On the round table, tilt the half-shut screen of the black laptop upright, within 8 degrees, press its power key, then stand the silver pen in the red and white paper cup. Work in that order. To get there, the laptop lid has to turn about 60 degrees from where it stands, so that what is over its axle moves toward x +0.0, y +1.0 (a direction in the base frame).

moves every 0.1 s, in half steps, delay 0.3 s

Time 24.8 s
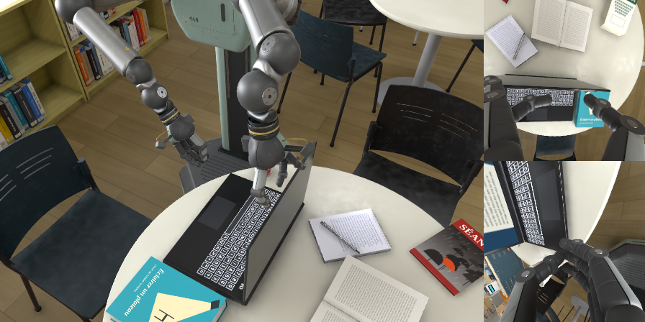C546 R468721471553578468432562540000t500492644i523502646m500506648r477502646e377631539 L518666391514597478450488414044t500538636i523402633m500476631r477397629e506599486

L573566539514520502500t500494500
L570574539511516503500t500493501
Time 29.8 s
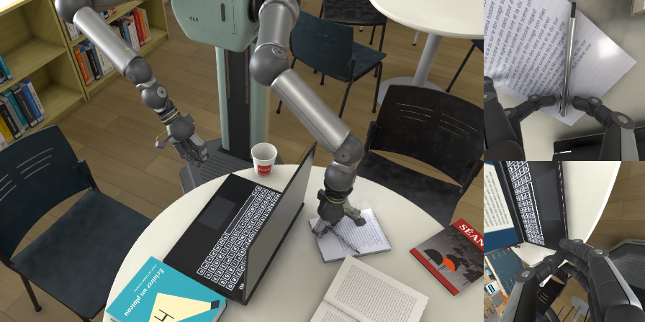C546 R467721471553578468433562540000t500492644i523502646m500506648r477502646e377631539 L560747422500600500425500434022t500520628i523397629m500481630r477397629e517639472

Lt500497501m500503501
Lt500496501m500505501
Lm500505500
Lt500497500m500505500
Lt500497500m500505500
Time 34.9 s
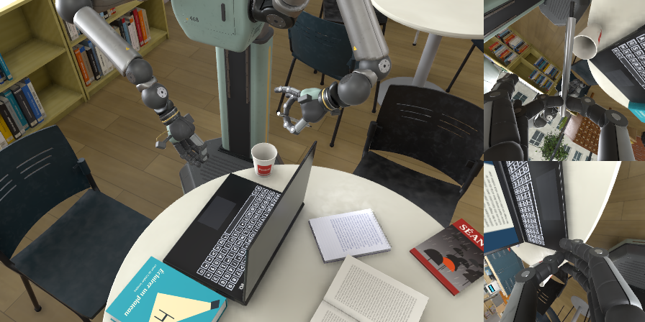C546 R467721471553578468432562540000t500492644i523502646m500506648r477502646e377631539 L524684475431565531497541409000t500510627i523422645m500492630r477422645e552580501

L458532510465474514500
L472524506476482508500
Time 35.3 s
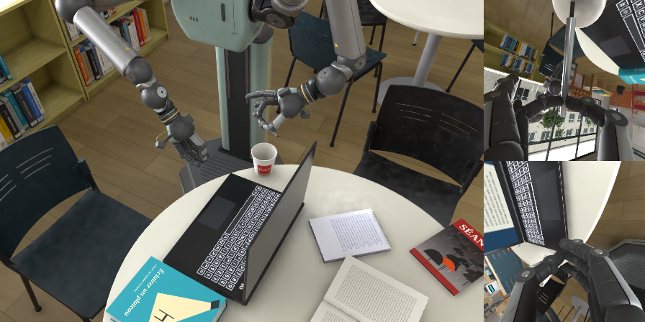C546 R467721471553578468433562540000t500492644i523502646m500506648r477502646e377631539 L508690478416554495513511401000t500510627i523422645m500492630r477422645e552580500

hold
hold
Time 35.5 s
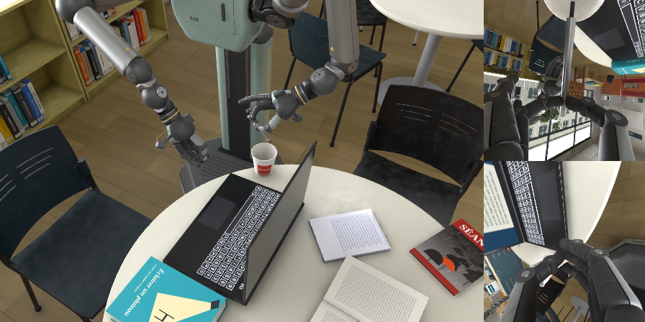C546 R468721471553578468432562540000t500492644i523502646m500506648r477502646e377631539 L505693478415550484520502402000t500510627i523422645m500493630r477422645e555584497

hold
L500508503497500509500
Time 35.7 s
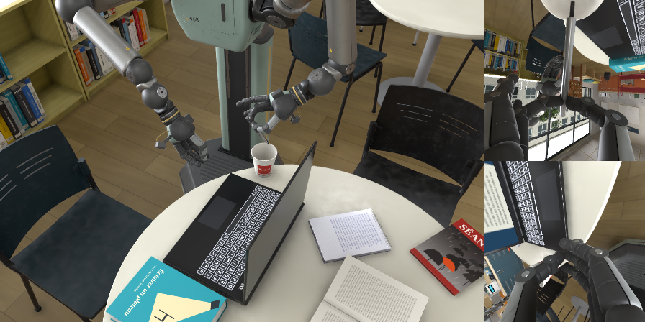C546 R468721471553578468432562540000t500492644i523502646m500506648r477502646e377631539 L504694478415549481522500402000t500510627i523422645m500492630r477422645e556585497

L499522501496500516500
L500538500495500520500
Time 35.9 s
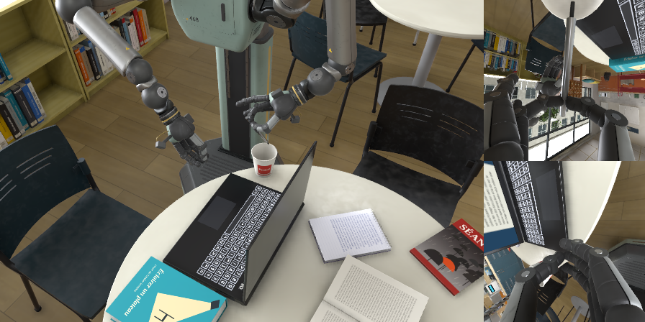C546 R467721471553578468433562540000t500492644i523502646m500506648r477502646e377631539 L504694478415549481522500402000t500510627i523422645m500492630r477422645e555585497

L503548500495500520500
L506558503497500511500
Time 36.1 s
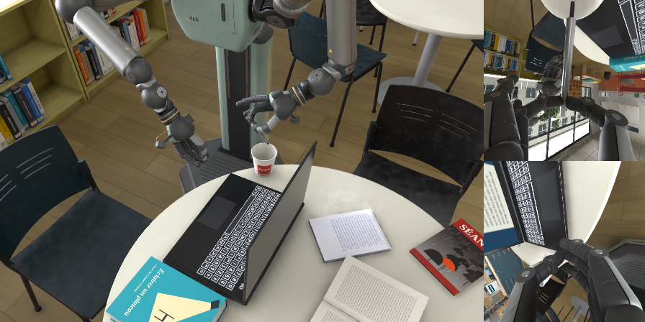C546 R467721471553578468433562540000t500492644i523502646m500506648r477502646e377631539 L503694478414547481522500402000t500510627i523422645m500492630r477422645e558587496

L509566505
L510568507500500500500
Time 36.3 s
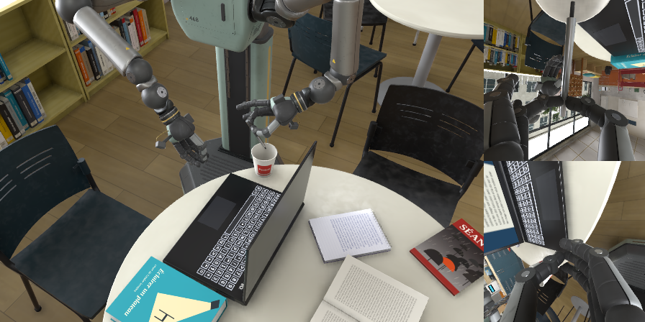C546 R467721471553578468432562540000t500492644i523502646m500506648r477502646e377631539 L503698478411540480522500402000t500510627i523422645m500492630r477422645e565596492

L510564507
L509550505e531552502
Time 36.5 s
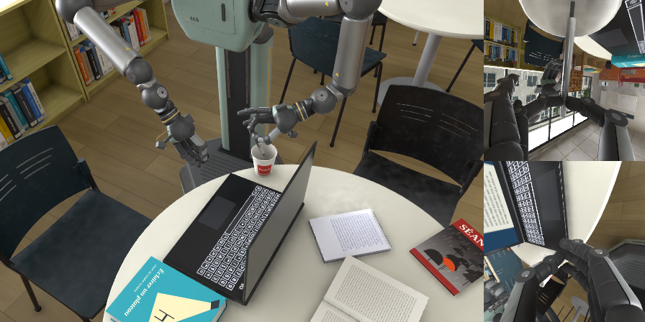C546 R468721471553578468432562540000t500492644i523502646m500506648r477502646e377631539 L504705478409535480522500402000t500510627i523422645m500493630r477422645e571605490

L507534504e536534515
L510524501499500499500e573522551
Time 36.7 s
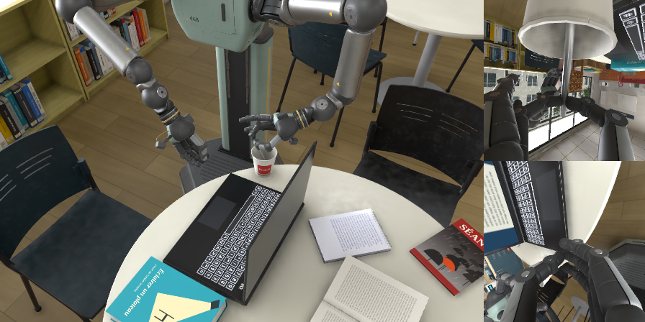C546 R467721471553578468433562540000t500492644i523502646m500506648r477502646e377631539 L505712478409535480522500402000t500510627i523422645m500492630r477422645e575613488

L503520503e598526580
L496510507500500500500e567524558
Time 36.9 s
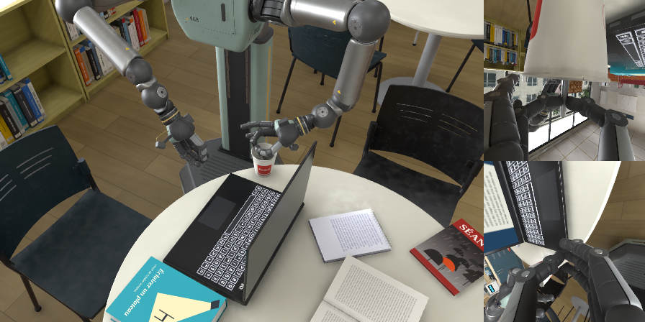C546 R467721471553578468432562540000t500492644i523502646m500506648r477502646e377631539 L506718478408535480522500402000t500510627i523422645m500492630r477422645e579619489

Le522510521
hold
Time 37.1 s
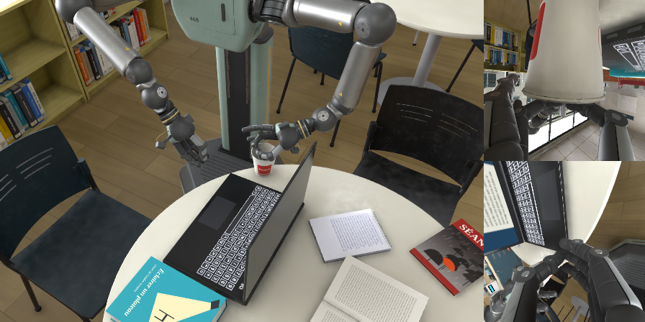C546 R467721471553578468433562540000t500492644i523502646m500506648r477502646e377631539 L507721478409535479522499402000t500510627i523422645m500492630r477422645e586622493

hold
Lt500489493m500520485
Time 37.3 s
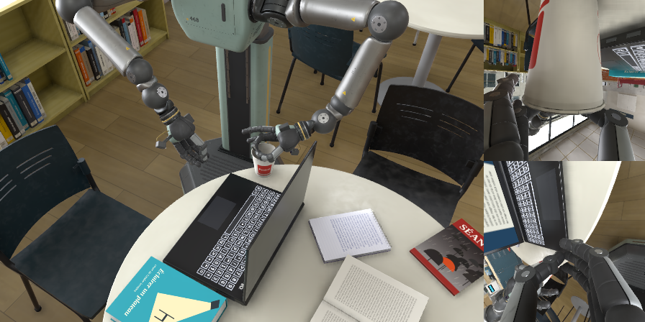C546 R468721471553578468432562540000t500492644i523502646m500506648r477502646e377631539 L507722478408534479522499402000t500510627i523422645m500493630r477422645e594625500

Lt500496498m500508496
Lt500501500m500501500
